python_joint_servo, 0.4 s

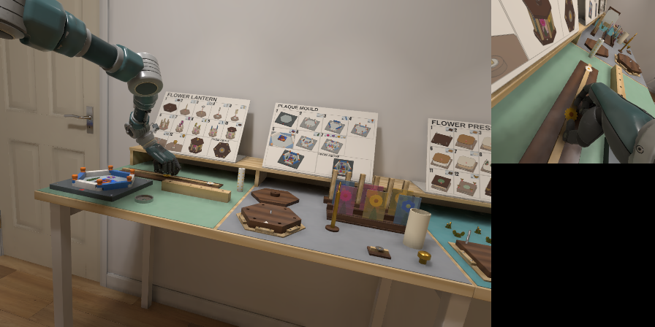R joints 77 18 -119 59 -119 76 -31, 653 -192 16, 21 1 -98, 4 -100 -1, 18, tips 17 24 106, 17 71 108, 6 43 74, -10 40 66, -21 39 59. Torso joints 816. Base. Camera -366 -767 334, 95 24 -20, 26 -96 10
arm.servo_j([1.349, 0.310, -2.081, 1.027, -2.082, 1.331, -0.537])
arm.gripper.move(0.018)
arm.move_thumb(0.017, 0.024, 0.106)
arm.move_index(0.017, 0.071, 0.108)
arm.move_middle(0.006, 0.043, 0.074)
arm.move_ring(-0.010, 0.040, 0.066)
arm.move_little(-0.021, 0.039, 0.059)
torso.move(0.816)
base.move(0.000, 0.000, 0.000)

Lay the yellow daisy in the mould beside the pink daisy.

arm.servo_j([1.333, 0.299, -2.086, 0.996, -2.092, 1.301, -0.556])
arm.move_thumb(0.017, 0.024, 0.107)
arm.move_index(0.016, 0.070, 0.108)
